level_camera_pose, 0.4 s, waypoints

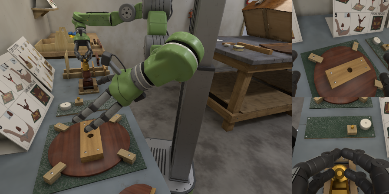R -347 280 966, 21 77 -61, -95 0 -32, 0, tips 18 -4 146, 18 8 146, -18 13 146, -18 -17 147. L -126 232 389, -77 58 25, 15 -21 97, 126, tips 18 74 147, 18 -74 147, -18 -74 147, -18 74 147. Base. Camera 484, 2 48 88, 100 -4 0
R413570492521577439405500468000t500500500i500500500m500500500r500500500 L469558347423558525515479597126t500500500i500500500m500500500r500500500 B500500500

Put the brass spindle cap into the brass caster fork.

R413571492520577439405499468014t500486500i500511501m500506500r500496500 L468558347
